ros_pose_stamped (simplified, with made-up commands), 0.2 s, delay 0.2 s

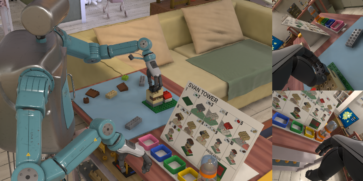R 385 -321 948, 0 0 -100, 100 0 0, 57, tips 15 10 124, 21 83 125, 4 83 125. L 533 303 928, 0 1 -100, -49 87 1, 26, tips 15 -25 124, 21 -66 125, 5 -67 125. Base. Camera 308 -1316 1852, 7 86 -50, 100 -8 1
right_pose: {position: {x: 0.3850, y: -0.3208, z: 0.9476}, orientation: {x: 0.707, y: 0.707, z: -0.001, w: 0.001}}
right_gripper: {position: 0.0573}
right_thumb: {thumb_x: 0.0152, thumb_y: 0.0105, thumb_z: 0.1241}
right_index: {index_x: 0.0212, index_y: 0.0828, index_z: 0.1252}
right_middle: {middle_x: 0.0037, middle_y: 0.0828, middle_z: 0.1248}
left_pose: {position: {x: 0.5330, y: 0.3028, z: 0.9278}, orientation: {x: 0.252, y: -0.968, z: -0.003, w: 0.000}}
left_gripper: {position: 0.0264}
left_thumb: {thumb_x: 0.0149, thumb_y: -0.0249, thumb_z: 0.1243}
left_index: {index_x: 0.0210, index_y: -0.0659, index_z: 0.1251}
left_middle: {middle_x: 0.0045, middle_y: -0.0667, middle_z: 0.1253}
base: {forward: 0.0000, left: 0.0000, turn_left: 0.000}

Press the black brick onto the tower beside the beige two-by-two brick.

right_pose: {position: {x: 0.3850, y: -0.3210, z: 0.9474}, orientation: {x: 0.707, y: 0.707, z: -0.001, w: 0.001}}
right_gripper: {position: 0.0574}
right_thumb: {thumb_x: 0.0154, thumb_y: 0.0100, thumb_z: 0.1241}
right_index: {index_x: 0.0211, index_y: 0.0829, index_z: 0.1252}
right_middle: {middle_x: 0.0037, middle_y: 0.0830, middle_z: 0.1248}
left_pose: {position: {x: 0.5383, y: 0.3030, z: 0.9181}, orientation: {x: 0.252, y: -0.968, z: -0.002, w: -0.003}}
left_gripper: {position: 0.0111}
left_thumb: {thumb_x: 0.0163, thumb_y: -0.0439, thumb_z: 0.1193}
left_index: {index_x: 0.0205, index_y: -0.0542, index_z: 0.1215}
left_middle: {middle_x: 0.0038, middle_y: -0.0610, middle_z: 0.1234}
base: {forward: -0.0001, left: 0.0001, turn_left: 0.000}
